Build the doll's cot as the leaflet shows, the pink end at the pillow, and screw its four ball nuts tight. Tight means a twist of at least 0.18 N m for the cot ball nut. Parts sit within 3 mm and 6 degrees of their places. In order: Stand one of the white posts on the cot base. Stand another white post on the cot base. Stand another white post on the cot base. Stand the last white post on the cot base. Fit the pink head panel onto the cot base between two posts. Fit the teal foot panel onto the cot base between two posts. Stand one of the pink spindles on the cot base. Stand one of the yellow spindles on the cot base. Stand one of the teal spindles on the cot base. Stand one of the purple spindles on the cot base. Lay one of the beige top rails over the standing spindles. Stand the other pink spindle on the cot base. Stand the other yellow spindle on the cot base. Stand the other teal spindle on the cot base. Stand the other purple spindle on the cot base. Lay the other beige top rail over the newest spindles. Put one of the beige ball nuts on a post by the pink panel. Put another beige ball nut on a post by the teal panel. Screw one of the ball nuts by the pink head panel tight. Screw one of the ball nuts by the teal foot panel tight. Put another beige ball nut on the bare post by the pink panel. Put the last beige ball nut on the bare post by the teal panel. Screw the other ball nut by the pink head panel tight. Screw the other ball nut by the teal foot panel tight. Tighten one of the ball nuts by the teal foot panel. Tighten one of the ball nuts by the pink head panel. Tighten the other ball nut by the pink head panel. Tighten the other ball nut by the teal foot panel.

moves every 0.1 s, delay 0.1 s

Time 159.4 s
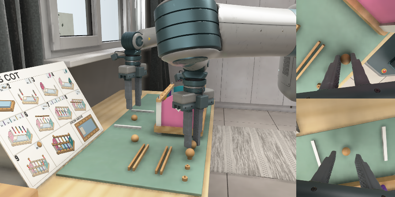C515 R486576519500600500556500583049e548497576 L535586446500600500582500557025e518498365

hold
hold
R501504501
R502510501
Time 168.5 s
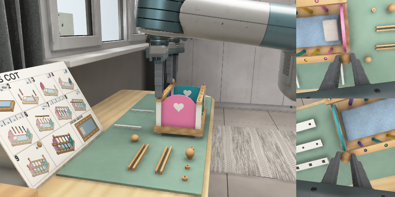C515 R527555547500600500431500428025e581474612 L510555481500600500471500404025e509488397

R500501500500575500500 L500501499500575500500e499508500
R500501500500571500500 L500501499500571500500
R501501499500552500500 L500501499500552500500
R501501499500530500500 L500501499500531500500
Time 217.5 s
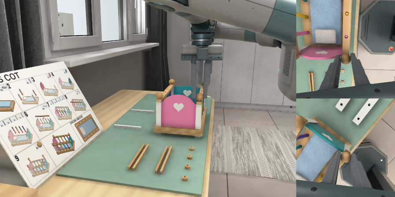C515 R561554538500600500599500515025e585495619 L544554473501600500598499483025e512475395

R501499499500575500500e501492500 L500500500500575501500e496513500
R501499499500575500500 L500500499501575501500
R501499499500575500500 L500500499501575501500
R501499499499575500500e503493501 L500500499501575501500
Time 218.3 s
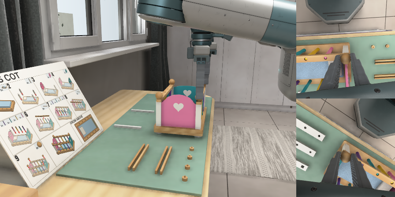C515 R561554538500600501506501400025e586490619 L544554473500600500473500404025e510482396

R501499499500578500500 L500500499501579500500
R501499499500579500500 L500500499501579500500e499514500
R501499499500579500500 L501500499501579500500
R501499499500575500500e502492500 L501500499500575500500
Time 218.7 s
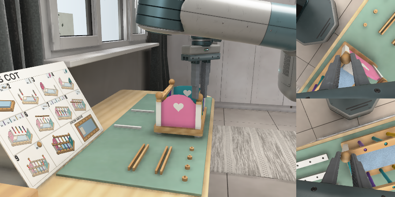C515 R561554538500600500427500431025e586487619 L544554473500600500409500458025e509487396

R501499499500554500500 L501500500500554500500
R500499499500531500500 L501500500500531500500
hold
hold
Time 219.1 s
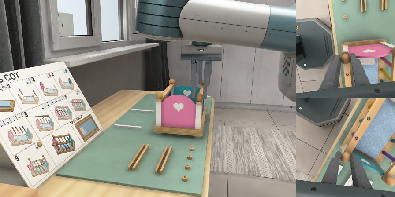C515 R561554538501600500400501490025e587485619 L544554473500600500403500523025e509490396

hold
hold
R501499499500500501514 L501500499500500500515
R501499499500500501506 L501500499500500500506
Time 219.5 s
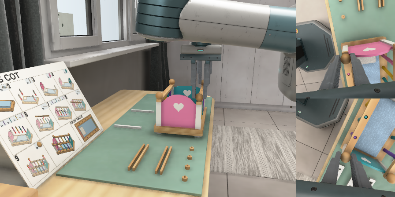C515 R561554538501600500400501494025e587485619 L544554473500600500404500527025e509490396

hold
hold
R501499500500496500500 L501499499500496500500
R501499500500476500500 L500497499500476500500
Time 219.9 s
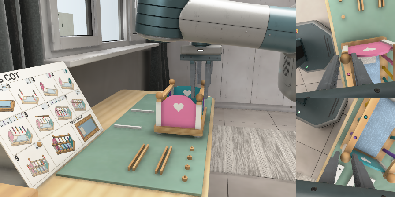C515 R561554538500600500400500494031e587485619 L544555473501600500404501527031e509490396

R501499499500453500500 L500496499500453500500e502489498
R501499499500435500505 L500495500500435500500
R501499499500426500500e498507500 L501496500500426500505
R501499499500423500497 L501497500500423500500
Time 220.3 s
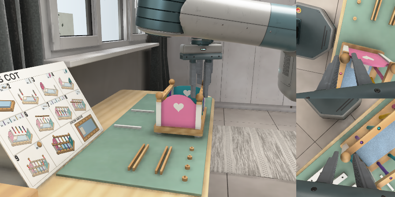C515 R561554538500600500415500447036e586486619 L544554473501600500403501477032e509488396

R501499499500422500500 L501498499500422500497
R500499499500422500500e498509500 L501499499500422500500e503486500
R500499499500422500500 L501499499500422500500
R501500500500422500500 L501499499500421500500
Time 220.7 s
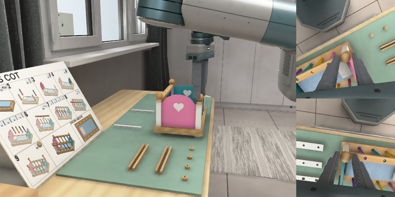C515 R561554538500600500485500401033e586489619 L544553473500600500454500411033e510483395

R501500500500421500500e499510501 L501499499500421500500
R501499500500421500500 L501499499500421500500
R501499499500422500500 L501499500500422500500e503485500
R501499499500423500500 L501499500500423500500
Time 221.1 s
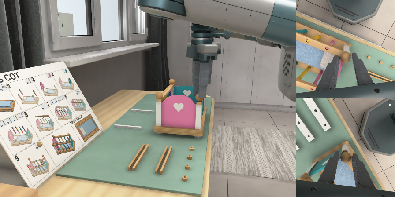C515 R561554538500600500566500425033e585492619 L544553473500600500539500408033e511479395

R501499499500424500500e499509501 L501499500500424500500
R500499499500425500500 L501499499500425500500
R500499499500425500500 L501499499500425500500e504485501
R500499499500425500500e499508500 L501500499500425499500
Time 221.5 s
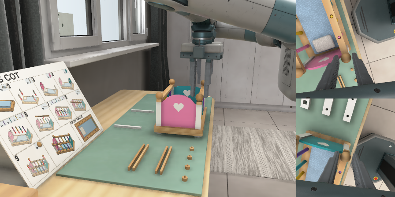C515 R561554538500600500600500500033e585494619 L544553473499600500595501468033e512474396

R501500500500425500500 L500499499500425499500
R501500500500425500500 L500499500500425500500e504485501
R501499499500425500500 L501499499500425500500
R501499499500425500500e498509499 L501499499500425500500
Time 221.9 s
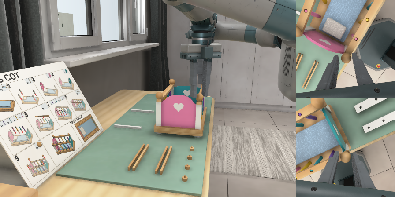C515 R561554538500600500568500574033e585497619 L544553473500600500588500548033e514469396

R501499499500425500500 L501499499500426500500
R501499499500426500500 L501500499500426500500e506484502
R501500499500426500500e498508499 L501501500500425500500
R501499500500426500500 L501502500500425500500
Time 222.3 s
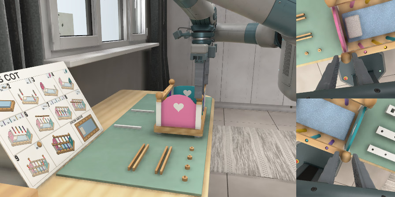C515 R561554538500600499491501600033e584500619 L544553473500600499524501597033e515464397

R501499500501425501500 L501503499500425500500
R501499500501434501500 L501503499501434500500
R501500499500455500500e499503499 L501502499501455500500
R500499499500476500467 L501500499500476500467
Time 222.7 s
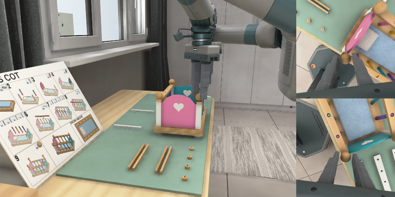C515 R561554538500600500424500565033e584503618 L544554473500600500448500586033e517459398

L501500499500491500500
hold
R501499499
R501499499500509500500 L501500500500509500500
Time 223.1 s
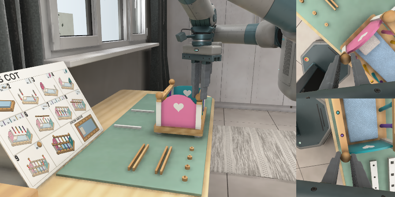C515 R561554538500600500416501554025e584502618 L544554473500600500438500578025e517458398

R501499499500530500500 L501500500500530500500e498506499
R501499499500551500500 L501500500500551500500
R500499499500565500500 L501500499500565500500
R500499499500571500500 L500500499500572500500
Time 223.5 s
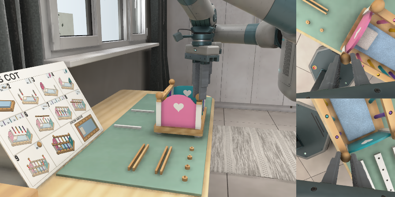C515 R561554538500600499439501579025e584502618 L544554473500600500467500595025e517459398

R500499499501574500500e501492501 L500500499500574500500e493518496
R501499499501575500500 L500500499500575500500
R501499500500575500500 L501500499500575500500
R501499500500575500500e502491501 L501500499500575500500e495516498
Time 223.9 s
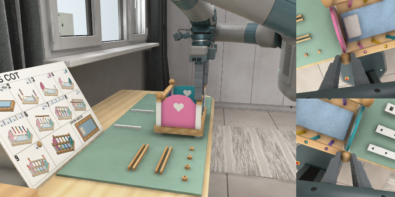C515 R561554538500600500516500599025e584500619 L544555473500600500547500588025e515465397

R501499500500575500500 L501500499500575501500
R501499499500575500500 L501500499500575501500
R501499499500575500500e501493500 L500500499500575501500
R501499499500575500500 L500500499500574501500
